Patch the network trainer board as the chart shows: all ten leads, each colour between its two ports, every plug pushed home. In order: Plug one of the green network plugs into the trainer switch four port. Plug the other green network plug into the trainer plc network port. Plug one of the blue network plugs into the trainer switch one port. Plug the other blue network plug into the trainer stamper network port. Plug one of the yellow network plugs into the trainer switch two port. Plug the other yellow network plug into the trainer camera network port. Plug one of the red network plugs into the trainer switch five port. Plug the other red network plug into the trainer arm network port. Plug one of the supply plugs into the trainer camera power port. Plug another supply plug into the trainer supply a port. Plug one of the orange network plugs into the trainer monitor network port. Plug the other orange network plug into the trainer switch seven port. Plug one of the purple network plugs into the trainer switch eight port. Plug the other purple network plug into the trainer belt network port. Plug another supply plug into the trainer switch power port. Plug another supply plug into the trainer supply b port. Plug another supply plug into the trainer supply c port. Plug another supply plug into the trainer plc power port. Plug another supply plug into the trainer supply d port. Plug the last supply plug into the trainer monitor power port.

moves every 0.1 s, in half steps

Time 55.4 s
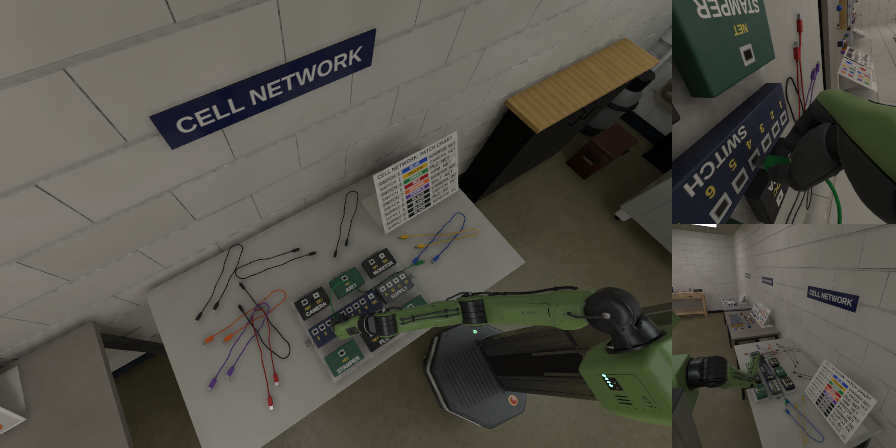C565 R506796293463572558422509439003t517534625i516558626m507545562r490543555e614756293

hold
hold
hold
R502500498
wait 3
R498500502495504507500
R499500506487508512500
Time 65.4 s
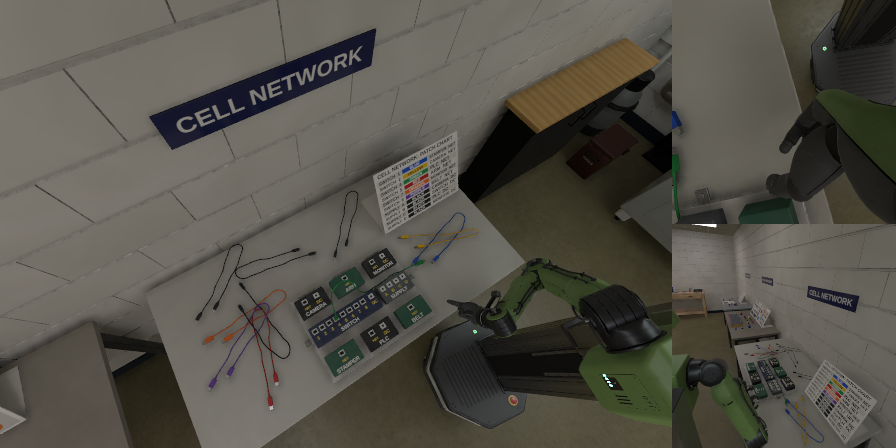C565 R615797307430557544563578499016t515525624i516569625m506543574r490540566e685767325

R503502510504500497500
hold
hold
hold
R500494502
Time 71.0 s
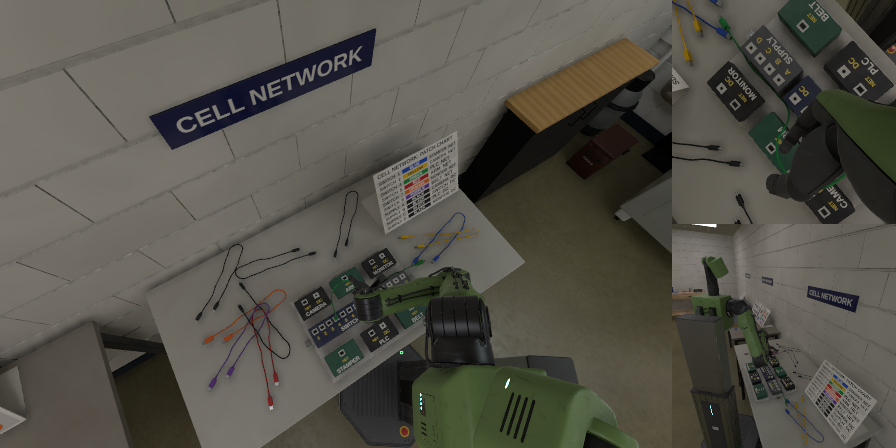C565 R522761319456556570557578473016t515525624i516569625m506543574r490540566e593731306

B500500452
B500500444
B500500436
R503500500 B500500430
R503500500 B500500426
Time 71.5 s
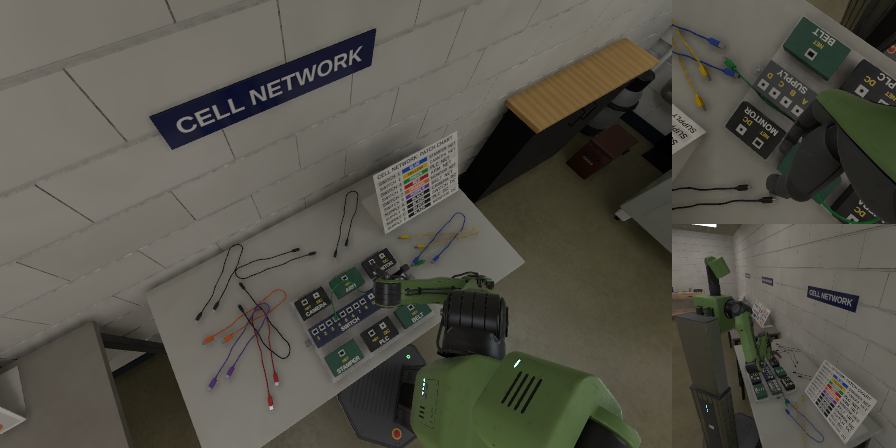C565 R543761329473556578549578461016t515525624i516569625m506543574r490540566e610731301

R503500500500502500500 B500500424
B500500424
B500500426
B500500431
B500500437
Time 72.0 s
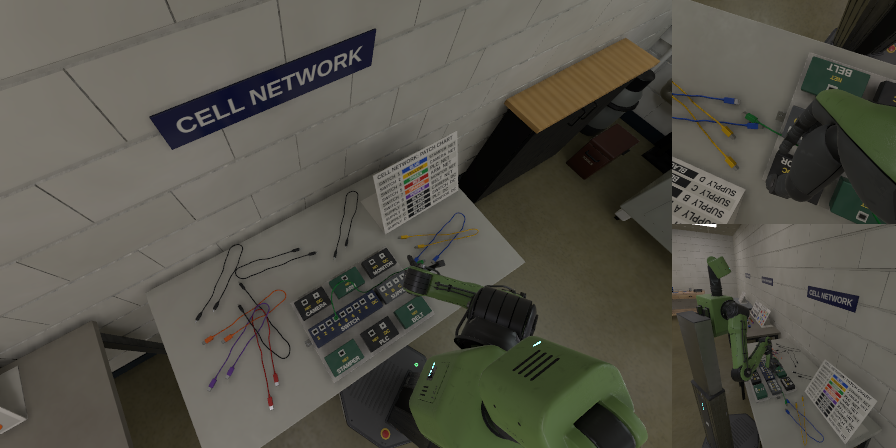C565 R573762334496556583536578449016t515525624i516569625m506543574r490540566e629731289

R498498499 B500499445
B500499455
R497500501 B499499467
B499499479
B500499490
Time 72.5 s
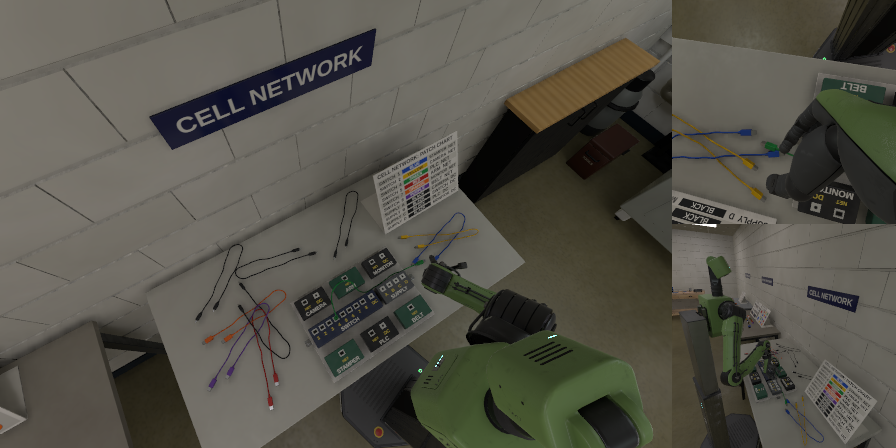C565 R589761333509556582528578444016t515525624i516569625m506543574r490540566e638731280

R498500499500498500500
hold
hold
hold
hold
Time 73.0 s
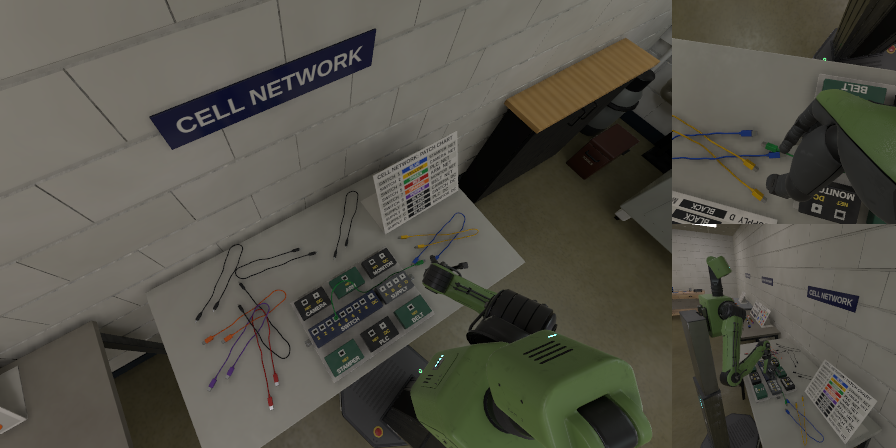C565 R590761333508556582528578444016t515525624i516569625m506543574r490540566e638731279

R494526517494500494500 B500500500
R487552536488500487500
R482568551483498483500
R479572559479498480500
R479566567479498480500
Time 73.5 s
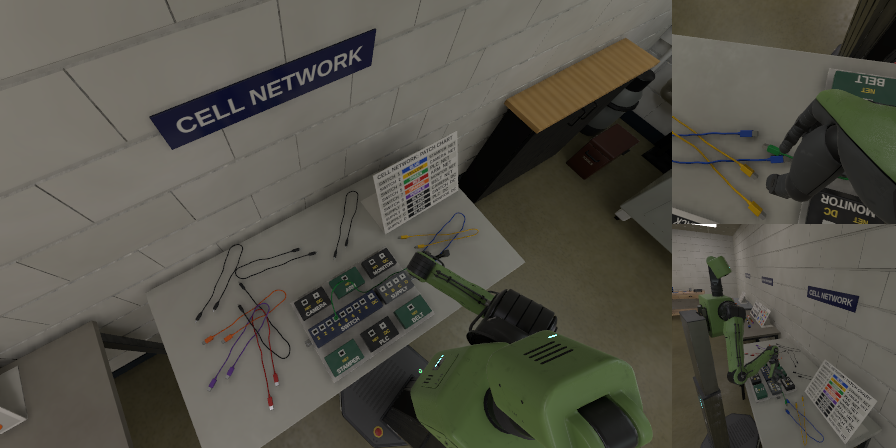C565 R587775343515564575537566435016t515525624i516569625m506543574r490540566e626737285

R479558573477498481500
R479550573477500481500
R480542569476502483500
R486538559476506485500
R494536542476510485500
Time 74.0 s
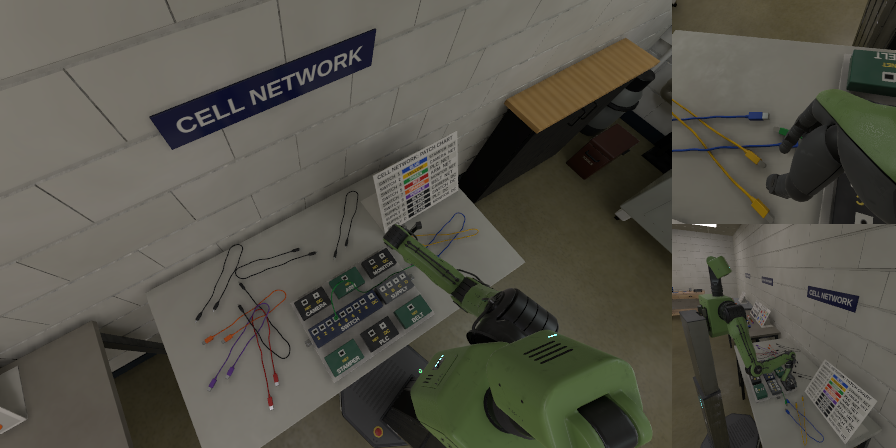C565 R582789362528576559545543422016t515525624i516569625m506543574r490540566e604738302

R500540511475510487500
R504542478478510490500
R506536451486506493500
R506526441494502498500
R505518443
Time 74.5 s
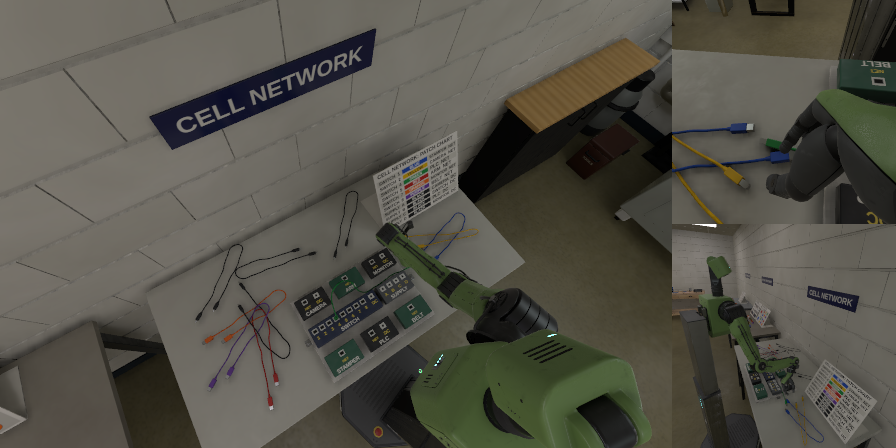C565 R584799355538582543542526413016t515525624i516569625m506543574r490540566e596738303

R505510455499500502500
R500506475
hold
hold
hold
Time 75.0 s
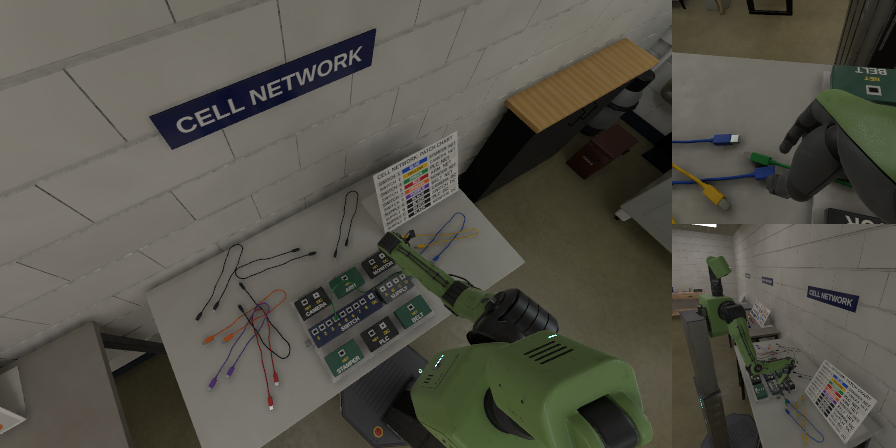C565 R584801349537582543542526413016t515525624i516569625m506543574r490540566e599740298

R506510508491502495500
R514520515484502490500
R517524519479502488500
R518524515476502490500
R518522509478504490500
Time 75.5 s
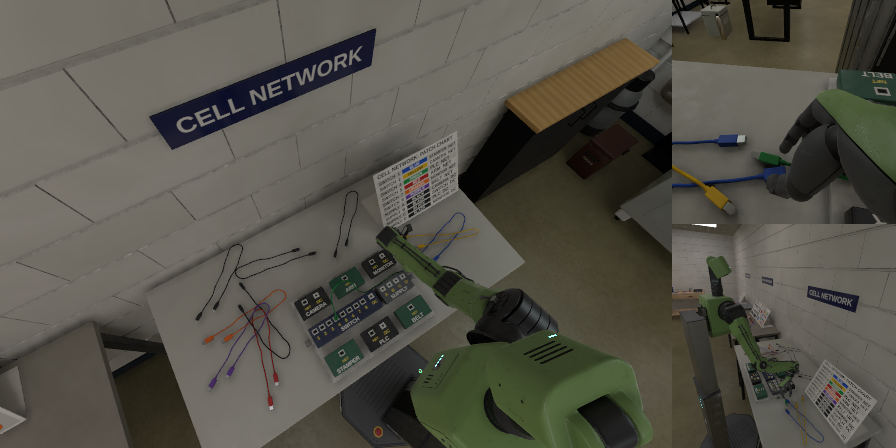C565 R588806352545584530542509410016t515525624i516569625m506543574r490540566e591737307

R516520503483504494500
R510518501490502499500
R506516500494502500500
R504514501
R502512501
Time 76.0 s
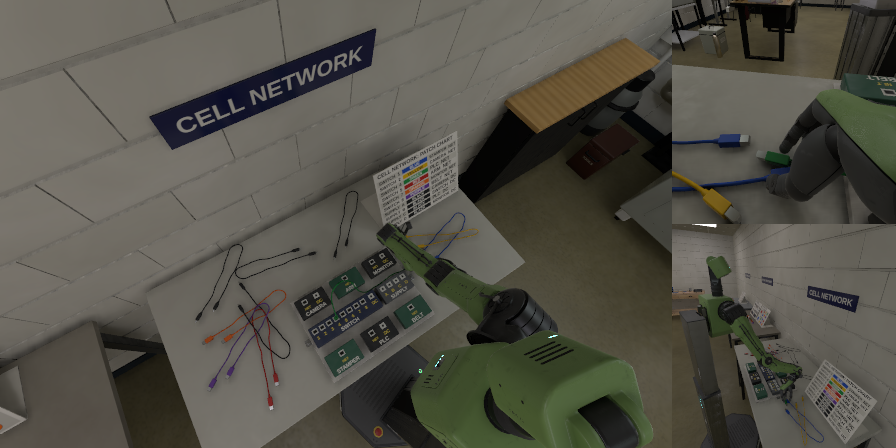C565 R591811352548585520540499408016t516525624i516569625m506543574r490540566e585733313

R501508496t499500500
R505508491
R508508488500498500500
R508508488t497501500
Rt496502500
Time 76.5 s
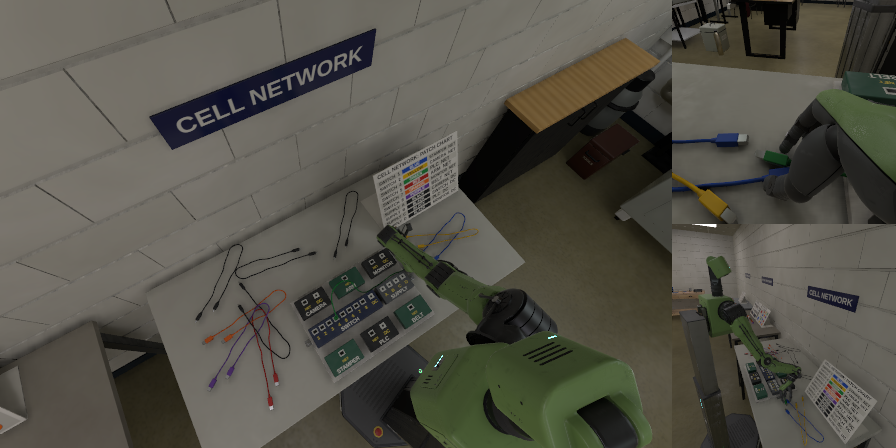C565 R591811351547585522541501409019t518522624i516569625m506543574r490540566e586734311

Rt495504500
Rt495505500
Rt495506500
R506508494498502499500t494507500
R507506492499506496500t494507499
R508506490500508494500t493508499
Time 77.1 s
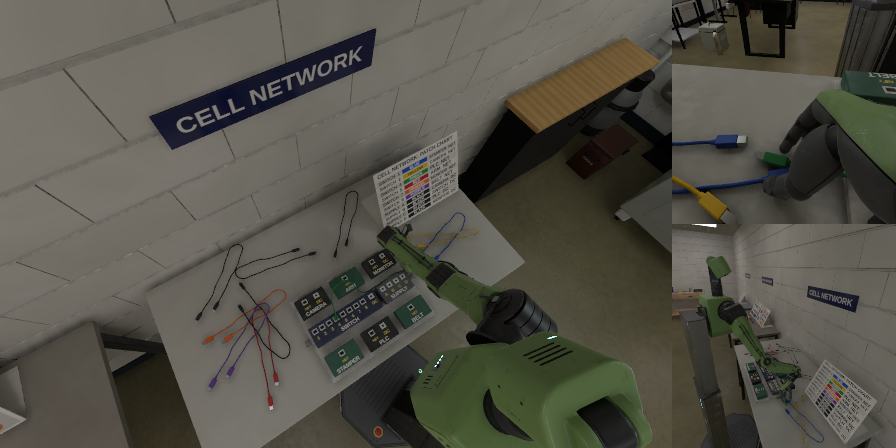C565 R591811351549584522539502408020t517521625i516569625m506543574r490540566e587735311

R508510490t494509498
R505514493496502499500
Rt494507499
hold
R506506496t496505499
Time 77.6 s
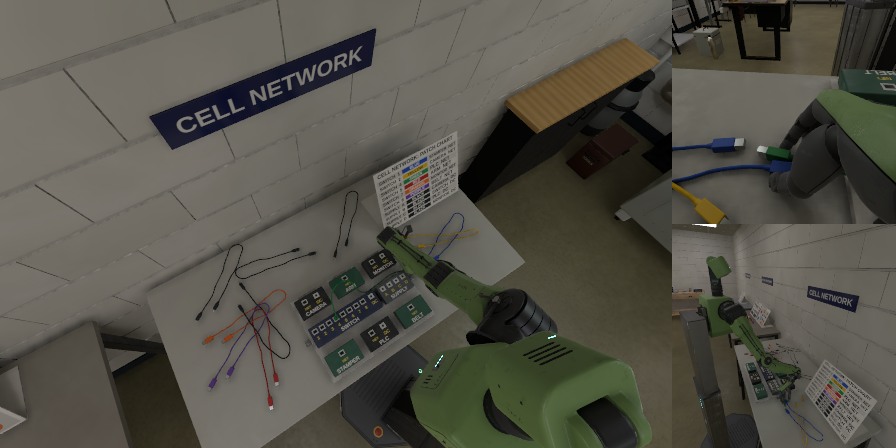C565 R592812350550584521537501407013t514528624i515569625m506543574r490540566e585734312

Rt496502499i499499500
Rt497501499
hold
Rt498501500
Rt498500500
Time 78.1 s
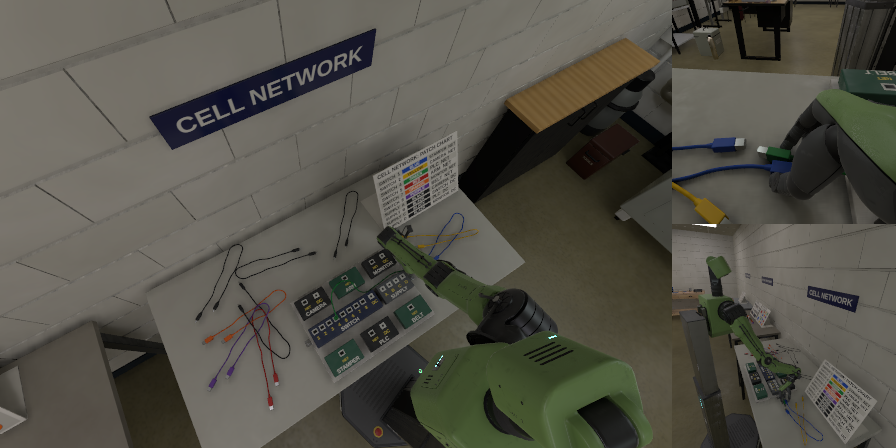C565 R592812350550584521537500407014t513528624i515569626m506543574r490540566e585734312

R505502493498498499500
R507498487497494501500t498499500
R507500487t499500500
R504504489t499500500
hold
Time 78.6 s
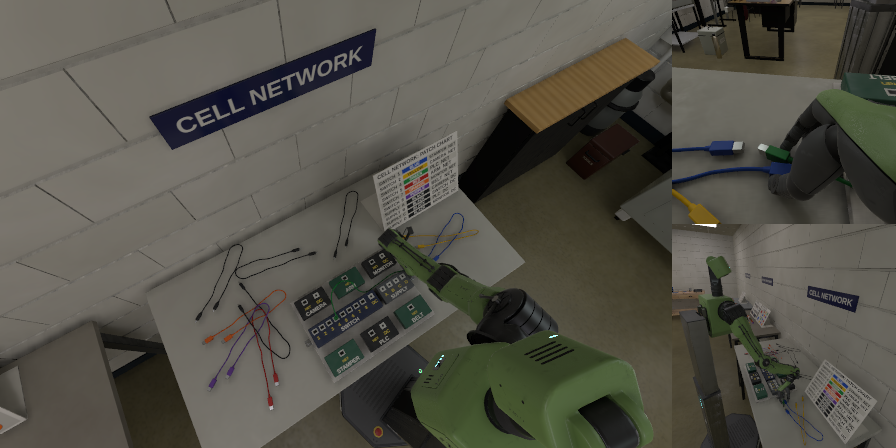C565 R593812348549584521540500408016t514525625i515569626m506543574r490540566e588736309

Rt499501500
R503504497t499502499
hold
hold
R501492498
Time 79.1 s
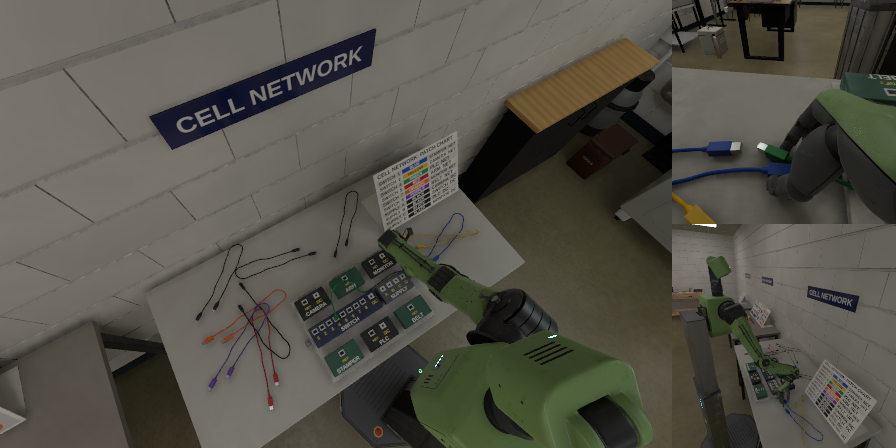C565 R593812347549584521540500408017t515524624i515568625m506543574r490540566e588736309

R496480499499498497500i500501500
R494470511493500495500
R496470524485504495500t501500500
R496470530479508493500
R498466525475510493500
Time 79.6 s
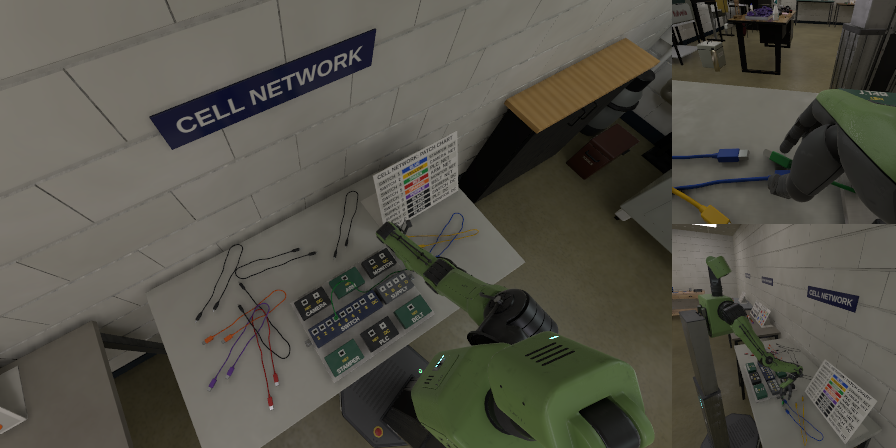C565 R592806351553584512537489408016t514525624i515569626m506543574r490540566e583732315

R483464513479512495500
R459466503489512496500
R461478497496508499500
R482490496498504499500
hold
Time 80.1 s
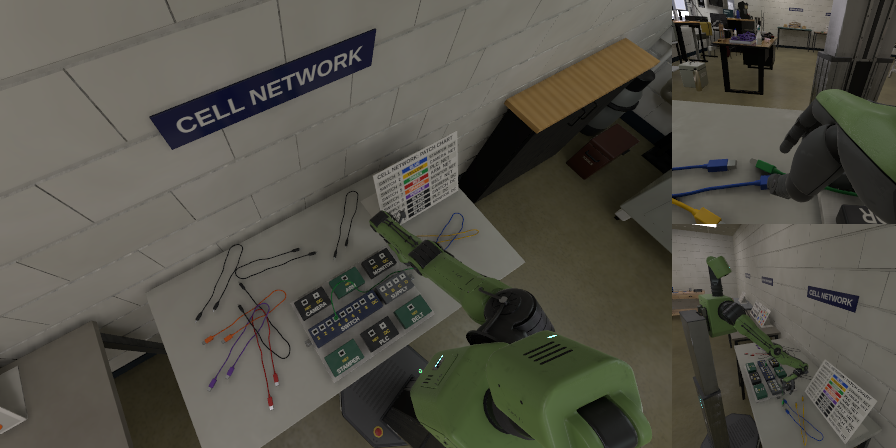C565 R585799352556583498529478407016t514525624i515569626m506543574r490540566e572722325

hold
hold
hold
B500500497
B500500486
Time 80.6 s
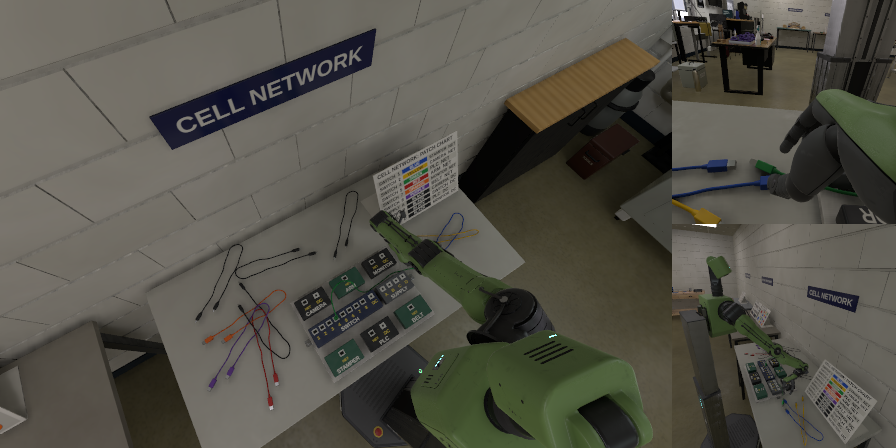C565 R586799352556583498529478407016t514525624i515569626m506543574r490540566e572722325

B500500470
R504502499 B500500460
B500500463
B500500478
hold
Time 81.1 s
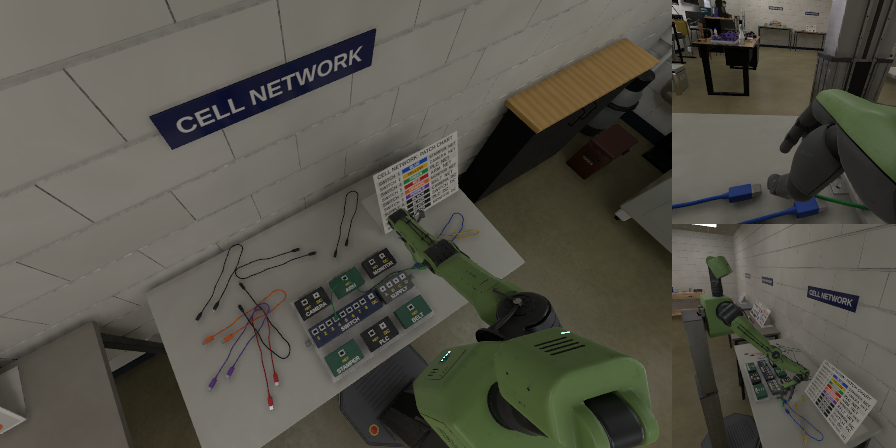C565 R600799350555583491518478404016t514525624i515569626m506543574r490540566e583722325

R494498501
hold
hold
hold
hold
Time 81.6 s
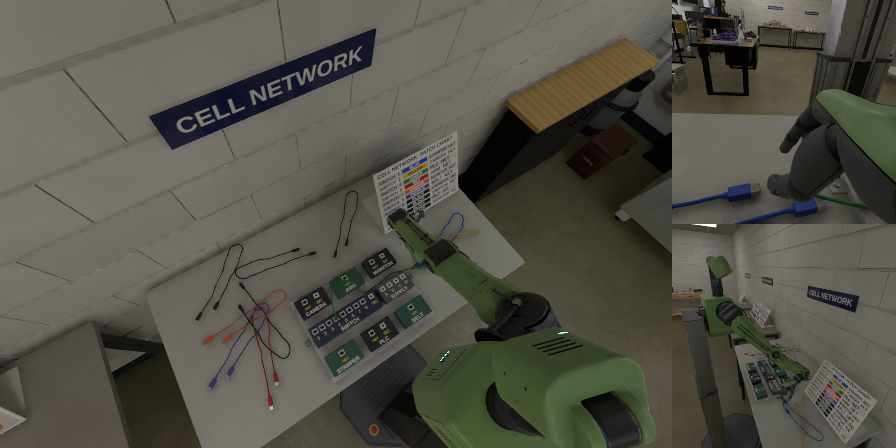C565 R600799350555583492518478404016t514525624i515569626m506543574r490540566e583722325

hold
R475500501507502497500
R453500498513506497500
R445502491513506497500
R450506486513506495500
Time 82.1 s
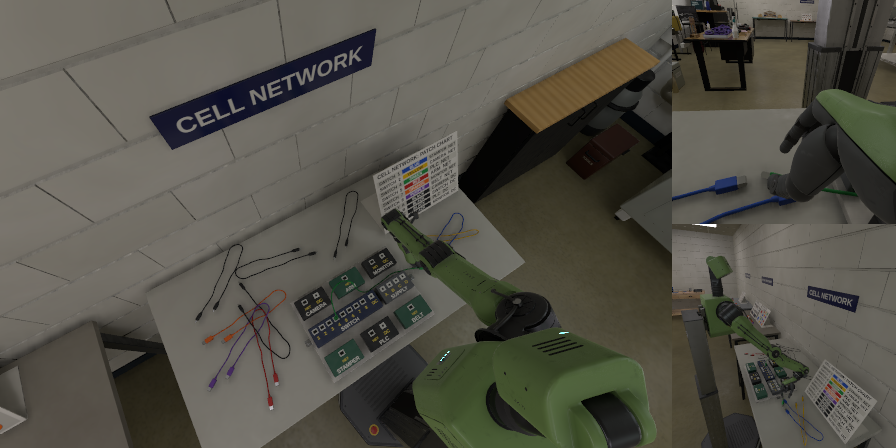C565 R592799350557582496515485402016t514525624i515569626m506543574r490540566e579722324

R461508481513504495500
R473508482511504496500
R487506487507502497500
hold
hold
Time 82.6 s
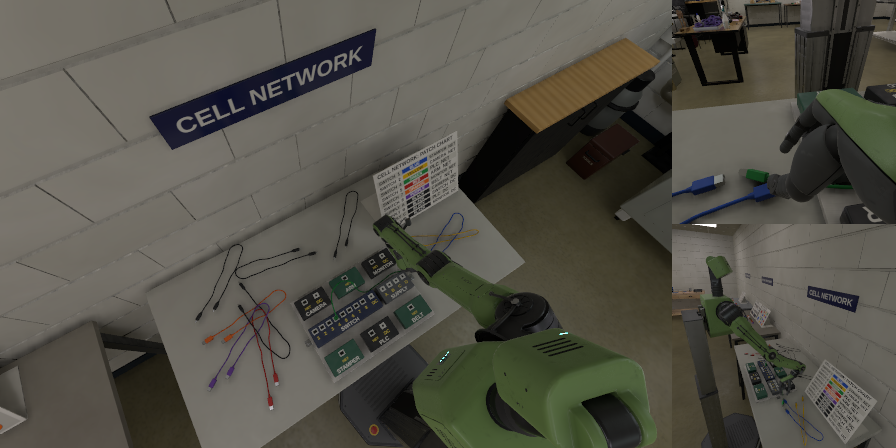C565 R586801346559581501512492401016t514525624i515569626m506543574r490540566e578727318

hold
R510510500502502498500
R521522499506502499500
R525526498508502500500
R523526497508502500500
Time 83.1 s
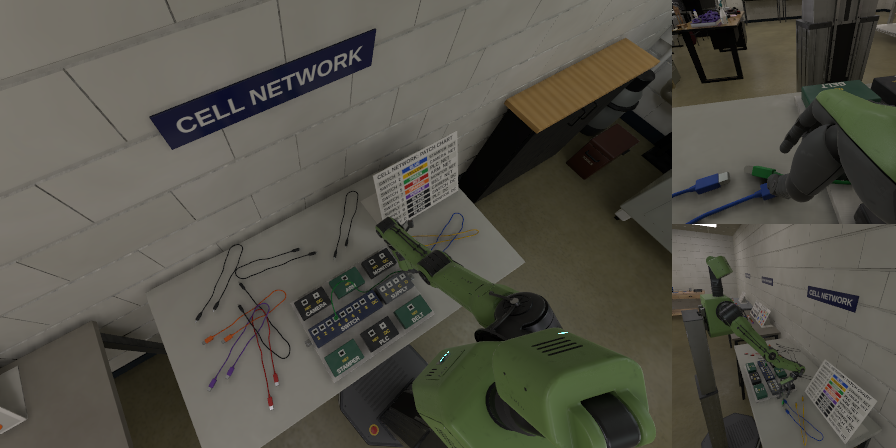C565 R589804346560580503511496401016t514525624i515569626m506543574r490540566e579727318

R521524499506502499500
R516522500506500501500
R510520500
R507518497502500502500
R504514501502500502500
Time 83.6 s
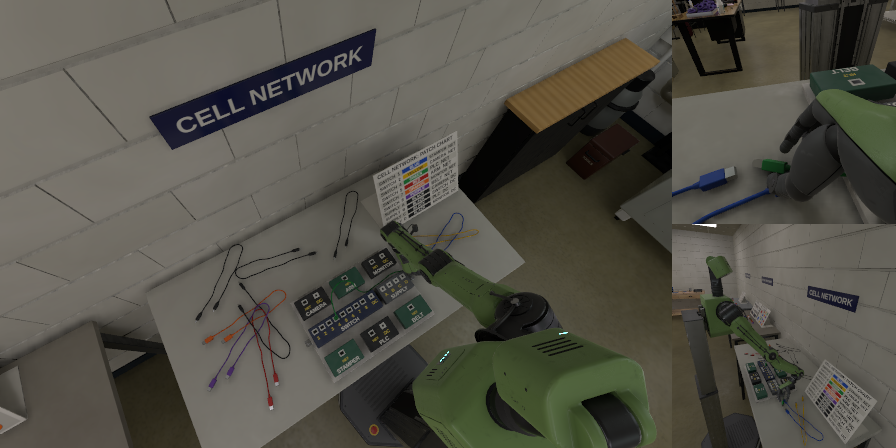C565 R593810346559580506510500400015t517526624i515569626m506543574r490540566e580726319

R507516497t498499501
R507514497500498502500
hold
R503504497498500502500t493499501
R501504496t492499500
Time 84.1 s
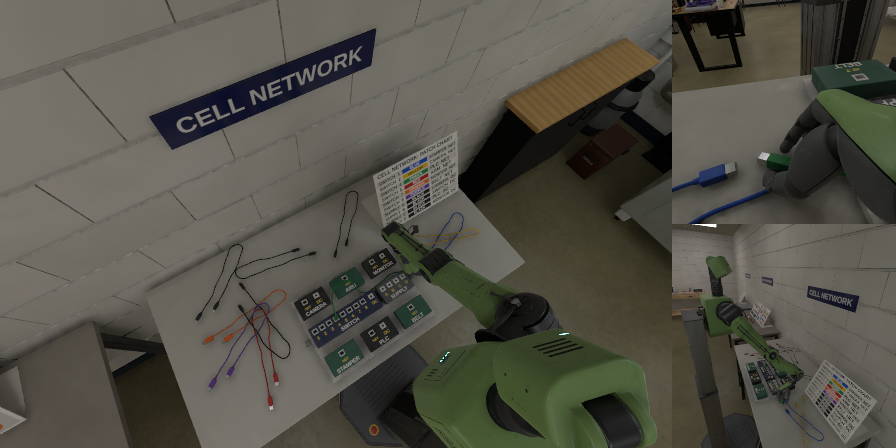C565 R593811346558581508510502401016t520525624i515569626m506543574r490540566e579725320

Rt491499500
Rt490499500
Rt489498500
Rt488498500
Rt488498500
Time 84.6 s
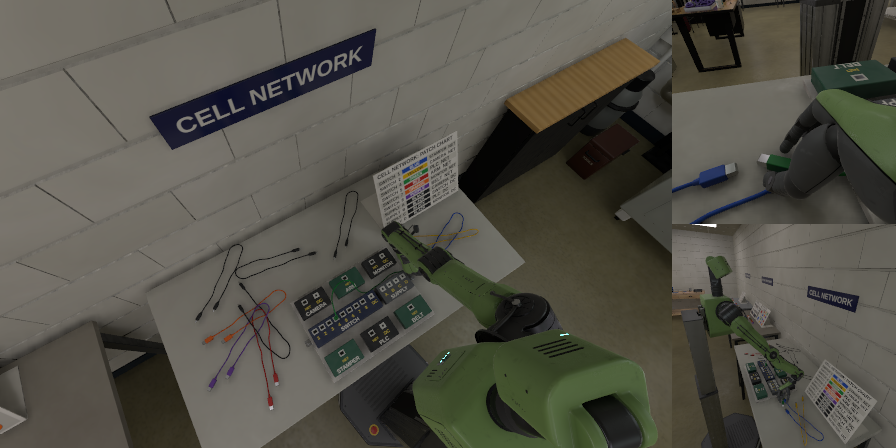C565 R593811346558581507510502401016t519525625i515569626m506543574r490540566e579725320

R499504496498500500500t487498499
R497504495498502500500t486498499
R495508495498500502500t486498499
R495510495499498504500t486498499
R495510495t485498499
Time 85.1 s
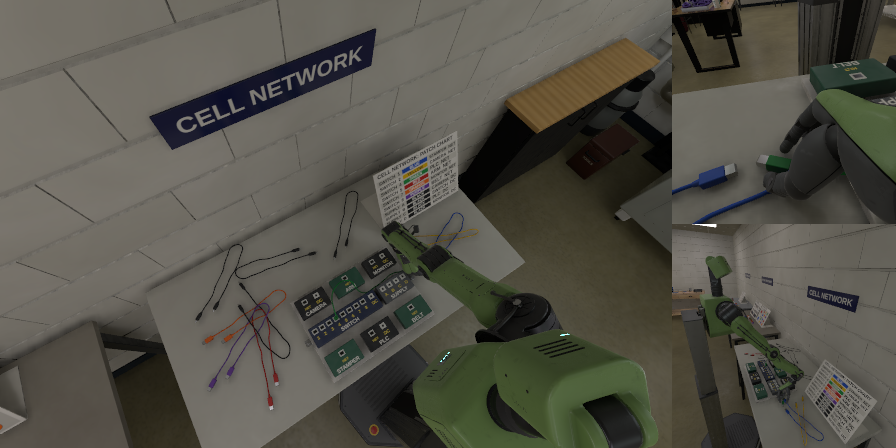C565 R593811346559581507509503400016t519525624i515569626m506543574r490540566e578724321

Rt483498499
Rt482498499
Rt481498499
Rt480498499
Rt479498499
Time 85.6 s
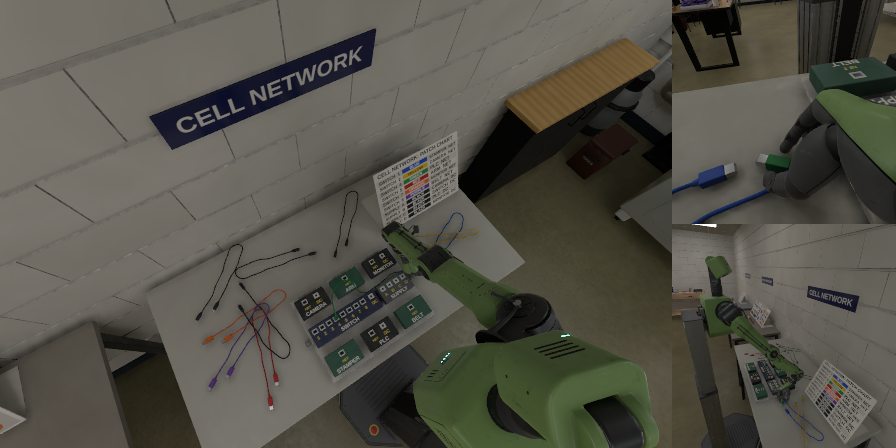C565 R593811346558581508508503400016t520526624i515569626m506543574r490540566e578724321

Rt478498498
Rt489503500i500495500
Rt494504500
Rt495504500i500494500
Rt493504500i500494500
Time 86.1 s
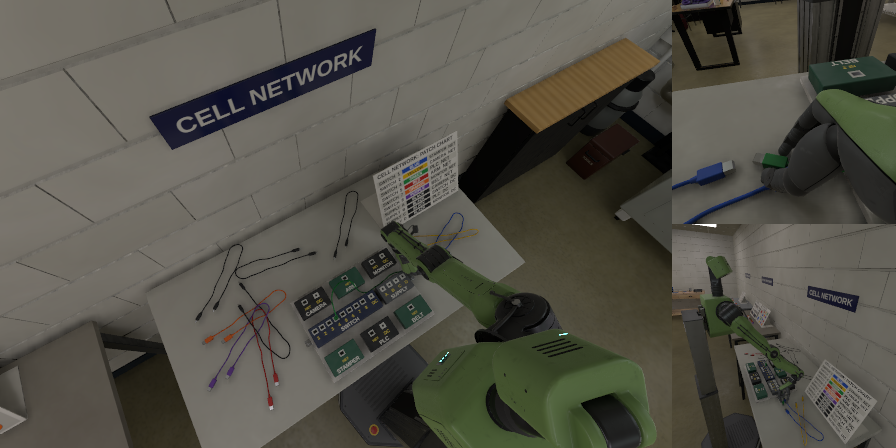C565 R592812346558581508509503400011t523528625i515564626m506543574r490540566e578724321

Rt492504500i500494500
Rt492505500i500498500
Rt492506499
Rt492507499
Rt492507499
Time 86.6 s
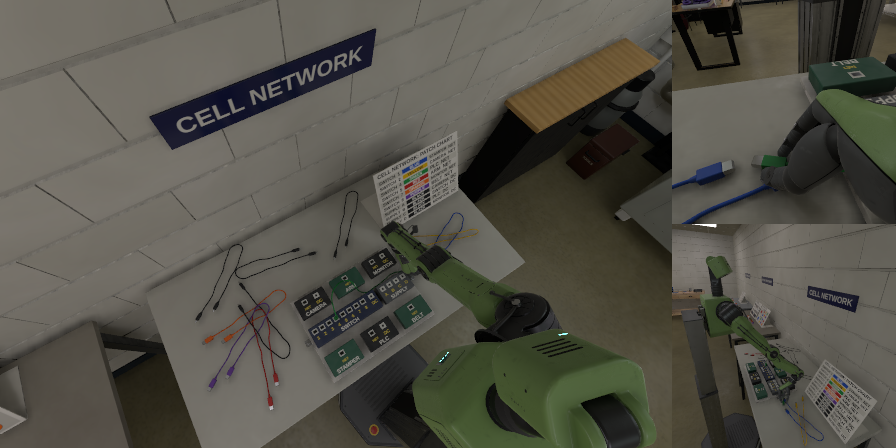C565 R592812346558581508509503400009t523529625i515562626m506543574r490540566e578724321

Rt492507499
Rt492507499
Rt492508499
hold
R504508493t492508499
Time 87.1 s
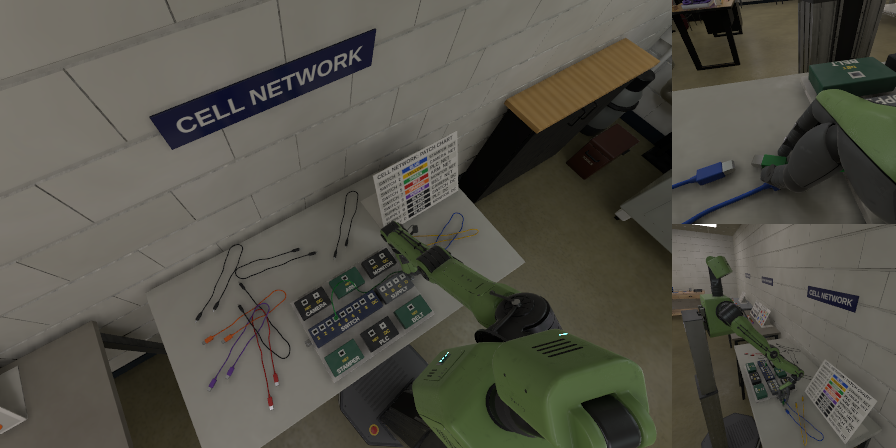C565 R592812346558581508509503400008t524530626i515563626m506543574r490540566e578724321

Rt491509499i500499499
Rt491509499
Rt491509498
Rt490508499
Rt497506498i501495499
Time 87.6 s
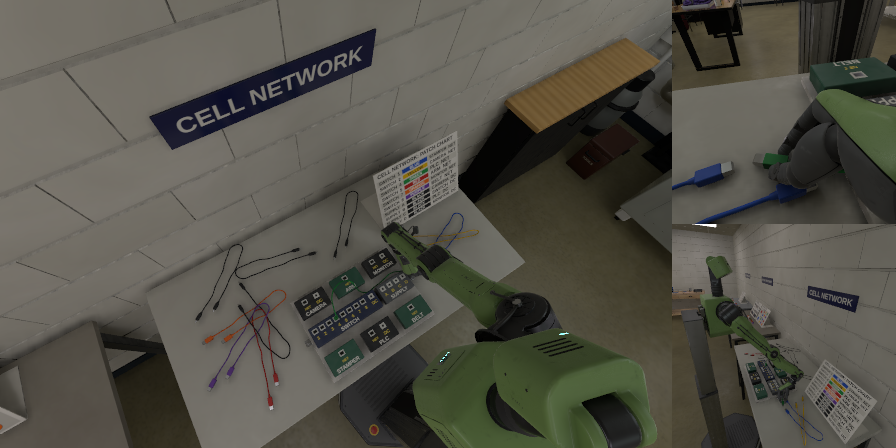C565 R593812346558581507509502400002t517536625i516563625m506543574r490540566e578724321

Rt502513495i501489497m500500497r500500497
Rt503519492i503483494
Rm501500497r500500497
Rm500500497r500500497
Rt501513495i501487496m500500497
